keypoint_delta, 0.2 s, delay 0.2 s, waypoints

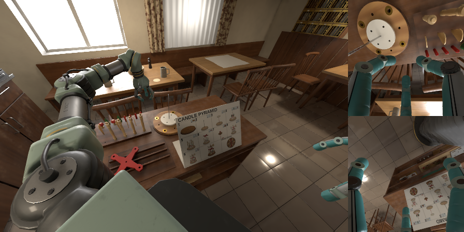R 394 277 97, 0 100 0, -80 0 60, 142, tips 0 -82 147, 71 41 147, -71 41 147. L -176 415 630, 11 99 9, -78 14 -61, 44, tips 0 30 146, 26 -15 146, -26 -15 146. Base. Head 37 42. Camera 669, 0 68 74, 100 0 0

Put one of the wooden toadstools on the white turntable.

R502501499500500500500499500 L502499499503499503496500497t500500500i500499500m500500500 B488517488
